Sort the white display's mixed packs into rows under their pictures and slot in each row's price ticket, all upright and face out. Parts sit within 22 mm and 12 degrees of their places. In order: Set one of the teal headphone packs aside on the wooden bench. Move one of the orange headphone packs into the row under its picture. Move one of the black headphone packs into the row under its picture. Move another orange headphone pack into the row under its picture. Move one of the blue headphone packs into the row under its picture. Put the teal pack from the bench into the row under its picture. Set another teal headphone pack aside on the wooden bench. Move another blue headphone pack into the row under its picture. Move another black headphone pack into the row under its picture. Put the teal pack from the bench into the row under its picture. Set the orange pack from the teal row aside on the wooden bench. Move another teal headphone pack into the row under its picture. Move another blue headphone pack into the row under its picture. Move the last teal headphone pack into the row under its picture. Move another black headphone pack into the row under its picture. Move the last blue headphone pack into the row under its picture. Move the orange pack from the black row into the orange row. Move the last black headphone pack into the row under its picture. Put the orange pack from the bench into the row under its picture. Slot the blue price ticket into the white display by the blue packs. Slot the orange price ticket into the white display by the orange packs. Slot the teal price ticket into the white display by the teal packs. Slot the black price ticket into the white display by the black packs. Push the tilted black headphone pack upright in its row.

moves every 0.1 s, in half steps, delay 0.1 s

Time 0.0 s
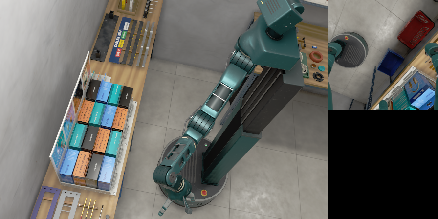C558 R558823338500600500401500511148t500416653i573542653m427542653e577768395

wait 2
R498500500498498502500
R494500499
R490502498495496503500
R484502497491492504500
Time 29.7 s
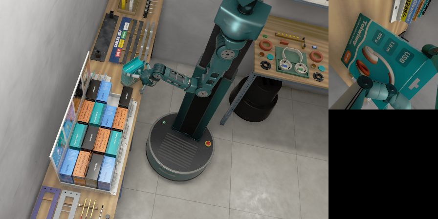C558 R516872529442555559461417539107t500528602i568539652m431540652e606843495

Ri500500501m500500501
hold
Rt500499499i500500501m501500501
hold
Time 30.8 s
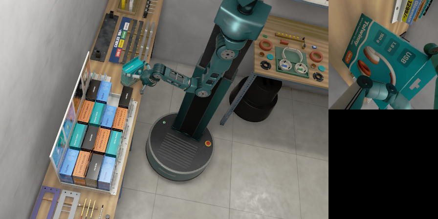C558 R516872528442556559460417539110t500527601i571541653m430541653e606843495

R472418476514466503500t500501500i500500499m500500499
R453416468524442504500m499501499
R437426463534422503500t500501501m498501499
R435438465542412501500i501501500
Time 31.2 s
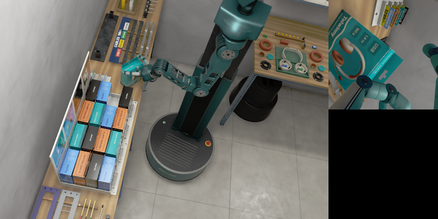C558 R510856523427549547455413519109t500527601i570540653m431540653e602843495

R443446469548410498500t500499499
R458454475552412496500t500499499
R470458482556414495500
R483466489562418493500t500499499
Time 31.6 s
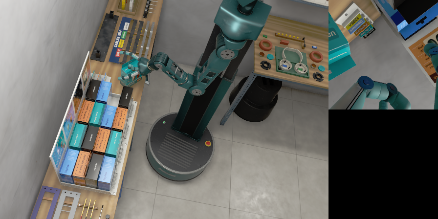C558 R497844516409541508460417461111t500527601i571541653m429541652e597842496

R492472497566422493500t500500498
R498480500567424490500t500500499
R502490500571428488500
R504498498575432486500
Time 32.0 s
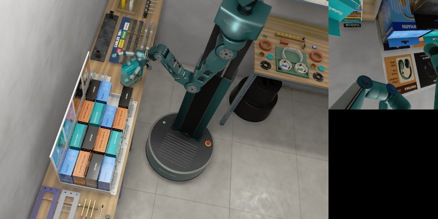C558 R495838514417550476493448415110t500527599i571541653m429541652e592841499

R506506496579436485500t500500501
R503510492581440485500t500501501
R501512492583444483500t500501501
R498508498585448481500t500501502
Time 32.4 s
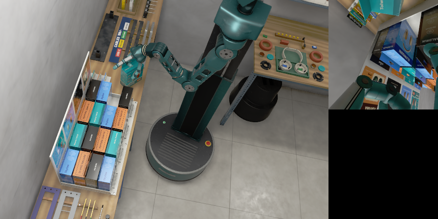C558 R496839513436573476535500406111t500527600i571541653m429541652e588840499

R497500506589452481500t500500501
R496486524591458480500t500499499
R494476531585464483500t500499499
R493482487555472489500t500499499
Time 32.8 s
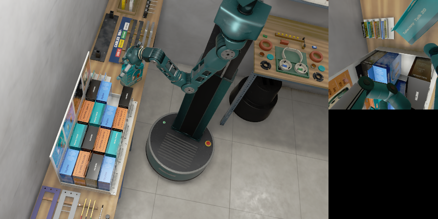C558 R496839515451587508566544439111t500528601i571541653m429541652e586840496

R492494430524478496500t500499498
R492502398506482500500
R491506390500484500500t500500499
R491506386498484500500
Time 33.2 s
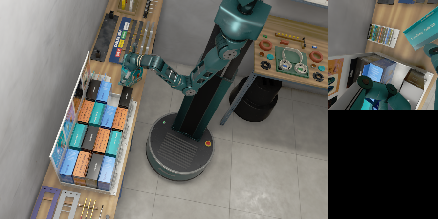C558 R494837506452585523577553465110t500526599i571541653m429541652e586840491

R491506388498484500500t500501501
R493504390498484500500
R493504390500484500500t500501502
R493504388500484500500
